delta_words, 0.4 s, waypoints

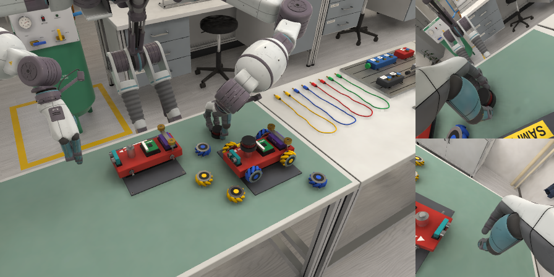R -390 647 702, 1 100 1, 42 1 -91, 4, tips 21 41 154, 24 76 155, 8 54 93. L 32 757 952, 1 100 1, 49 0 -87, 42, tips 21 -25 153, 35 -86 155, 9 -88 154. Base. Camera 780, -1 64 77, 100 1 0

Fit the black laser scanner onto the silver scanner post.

R right 0 open 1t500499500i499501500m500500500 L left 10 up 90 near 8 tipaway 0 close 15t506453483i495527492m499522492 B500500500
